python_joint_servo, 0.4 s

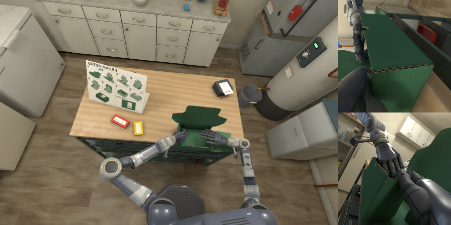R joints 48 41 -55 77 106 -77 -65, 496 -94 891, 0 64 -77, 26 74 62, 28, tips 50 105 74, 27 143 97, 4 154 102, -17 145 97, -40 123 85. L joints 53 97 -109 106 78 -17 -44, 539 114 916, 71 1 -71, 1 100 3, 30, tips 15 -27 124, 21 -74 125, 4 -70 125, -13 -66 122, -27 -68 109. Torso joints 515. Base. Camera 158 255 1972, 45 -6 -89, 5 -99 9
right.servo_j([0.835, 0.710, -0.960, 1.351, 1.849, -1.350, -1.127])
right.gripper.move(0.028)
right.move_thumb(0.050, 0.105, 0.074)
right.move_index(0.027, 0.143, 0.097)
right.move_middle(0.004, 0.154, 0.102)
right.move_ring(-0.017, 0.145, 0.097)
right.move_little(-0.040, 0.123, 0.085)
left.servo_j([0.920, 1.689, -1.894, 1.845, 1.359, -0.288, -0.771])
left.gripper.move(0.030)
left.move_thumb(0.015, -0.027, 0.124)
left.move_index(0.021, -0.074, 0.125)
left.move_middle(0.004, -0.070, 0.125)
left.move_ring(-0.013, -0.066, 0.122)
left.move_little(-0.027, -0.068, 0.109)
torso.move(0.515)
base.move(0.000, 0.000, 0.000)

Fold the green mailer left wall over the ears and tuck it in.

right.servo_j([0.826, 0.709, -0.968, 1.321, 1.843, -1.354, -1.110])
right.gripper.move(0.029)
right.move_thumb(0.051, 0.104, 0.075)
right.move_index(0.027, 0.144, 0.097)
right.move_little(-0.043, 0.114, 0.094)
left.servo_j([0.851, 1.719, -1.868, 1.846, 1.235, -0.423, -0.655])
left.gripper.move(0.026)
left.move_thumb(0.015, -0.032, 0.124)
left.move_index(0.022, -0.074, 0.125)
left.move_middle(0.005, -0.071, 0.125)
left.move_ring(-0.013, -0.058, 0.122)
left.move_little(-0.027, -0.062, 0.109)
torso.move(0.514)
